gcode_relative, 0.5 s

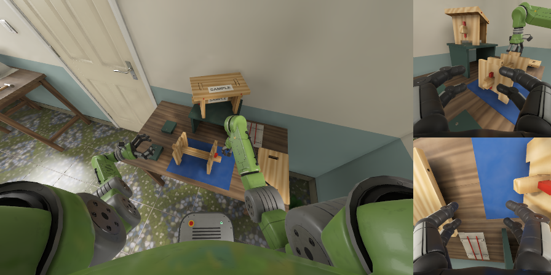R 456 -166 126, -6 -15 -99, 45 88 -16, 86, tips 18 -51 147, 18 51 147, -18 50 146, -18 -51 146. L 506 302 174, 42 -91 0, -91 -42 0, 56, tips 18 36 136, 18 -36 136, -18 -36 136, -18 36 136. Base. Camera 104 1 834, 55 -1 -83, -1 -100 0

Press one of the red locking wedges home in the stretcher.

T1 G91 G1 X-0.2 Y-0.3 Z-0.7 A-0.3 B0.0 C1.6 S84.5
T1 M100 (thumb) 0.0 2.5 0.0
T1 M100 (index) 0.0 -1.9 -0.2
T1 M100 (middle) 0.0 -1.7 -0.5
T1 M100 (ring) 0.0 1.6 0.2
T2 G91 G1 X0.0 Y0.0 Z0.0 A0.0 B0.0 C0.0 S55.9
